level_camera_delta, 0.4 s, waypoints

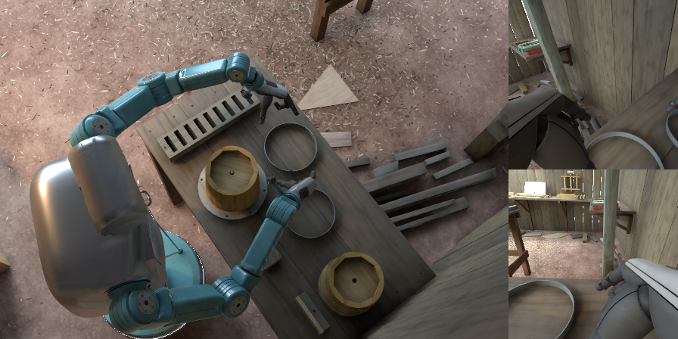R 164 1570 561, -18 78 60, 96 0 28, 72, tips 15 -12 123, 15 105 124, 6 44 75. L 107 1506 747, 14 84 -52, -96 0 -27, 71, tips 15 12 123, 16 -105 124, 6 -43 74. Base. Camera 1683, 2 94 35, 100 -2 0

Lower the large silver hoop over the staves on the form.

R517566557503502501501t500500500i500500500m500500500 L525630555504501501501t501500501i499500500m500500500
